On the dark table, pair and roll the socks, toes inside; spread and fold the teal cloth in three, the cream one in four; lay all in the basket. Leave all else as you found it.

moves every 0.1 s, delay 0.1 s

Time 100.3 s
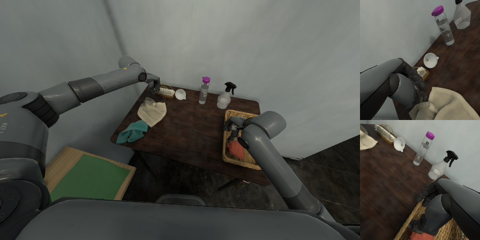C552 R557626328486599491510510599044t517517624i526577625m506576625r485577621e598609232 L459620399499600498444497417008t516465624i525441625m506441624r486441621e401560304 E503553

L507529512500499500500m500496500r500496500
L507528512t500505500i500495500m500495500r500496500
L507528512500499501500i500496500r500496500
L507529512t501505500i501495500m500495500r500495500
L507527511t501504500
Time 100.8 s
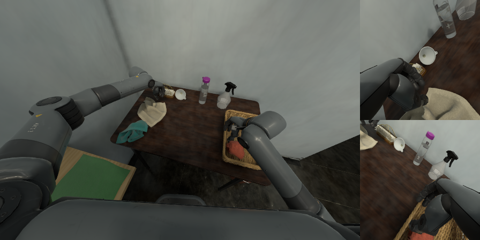C552 R557626328486599491510510599044t517517624i526577625m506576625r485577621e598609232 L462636406498600496445496417022t516472624i525434625m506434624r486434621e412568309 E503553

L506526510500499500500t500504500i500496500m500495500r500496500
L505524508t500504500i500496500m500496500r500496500
L504522506t500509500i501491500m500492500r499491500
L502519503m500493500
L501517501
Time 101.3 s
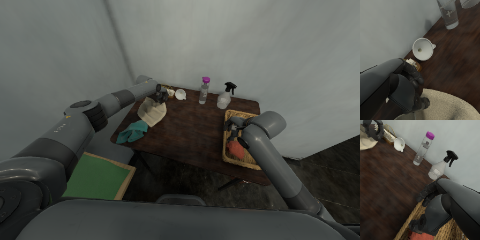C552 R557626328486599491510510599044t517517624i526577625m506576625r485577621e598609232 L465650411498600496445495416037t517480624i526426625m506426624r485426621e427575312 E503553

L499514500
L499511500
L500507500
L500505499
L500505499499500500500
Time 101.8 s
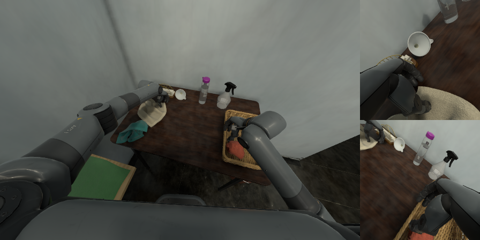C552 R557625329486599491510510599044t517517624i526577625m506576625r485577621e598609232 L465656412497600497445496416047t517485624i526422624m506422624r485421621e433577313 E503553

hold
Lt500499500m500499501r500501500
Li500500501
Lt500497500
L499504499498500501500t500496499i500501500m500500501r500505500
L499504499497500502500t500492499i500503499m500501500r501506500
L499505498t501489498i500506499m500503499
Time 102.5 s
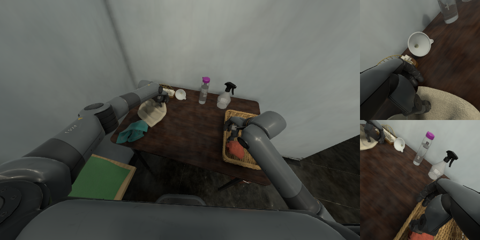C552 R557625329486599491510510599044t517517624i526577625m506576625r485577621e598609233 L466656412498600496445496416045t517484624i526422625m506423624r485423621e434577313 E503553

L498505497498500501500t501488498i499507499m500504499r500503500
L497504495t500493499m500503500r500502500
L497504495498500501500t500493499i499507499m500503500r500503500
L497504496t500495500i500506500m500503500r500503500
L497504496t500495500i500505500m500504500r500503500
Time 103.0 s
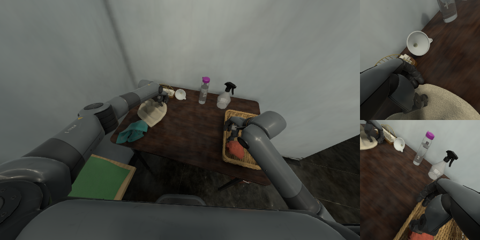C552 R557625329486599491510510599044t517517624i526577625m506576625r485577621e598609232 L465656411496600495445494417026t517470621i526429624m506427623r485429621e433577313 E503553

L497504496498500501500t500496500i500504500m500504501r500503500
L497504495t500496499i500505499m500504500r500504500e495497500
L497504495t500496499i500505499m500504500r500504500
L497504496m500504500r500503500
L497503496t500498500i500502500r500502500
